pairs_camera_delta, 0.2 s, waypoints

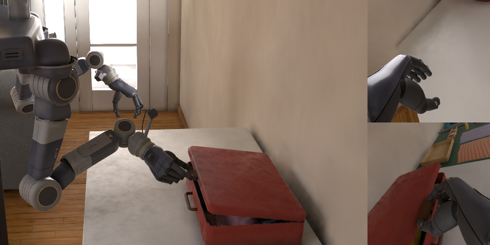R 21 149 1679, 85 44 28, 13 34 -93, 29, tips 16 16 124, 16 74 125, 6 45 63, -10 43 56, -22 42 51. L -214 -31 2169, -2 94 35, -100 -2 1, 50, tips 14 -15 124, 21 -79 125, 4 -80 125, -13 -79 121, -28 -82 109. Base. Camera 858, 2 -94 -35

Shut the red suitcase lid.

R: position x=-2 y=+15 z=+5 rotation rx=+0.1 ry=+0.1 rz=-0.3 grip=-15 thumb thumb_x=+2 thumb_y=+30 thumb_z=-8 index index_x=+2 index_y=-27 index_z=-8 middle middle_x=+0 middle_y=+0 middle_z=+0 ring ring_x=+0 ring_y=+0 ring_z=+0 little little_x=+0 little_y=+0 little_z=+0 | L: position x=+0 y=+0 z=+0 rotation rx=+0.1 ry=+0.0 rz=+0.0 grip=+1 thumb thumb_x=+0 thumb_y=+0 thumb_z=+0 index index_x=+0 index_y=+0 index_z=+0 middle middle_x=+0 middle_y=+0 middle_z=+0 ring ring_x=+0 ring_y=+0 ring_z=+0 little little_x=+0 little_y=+0 little_z=+0 | base forward=+0 left=+0 turn_left=+0.0
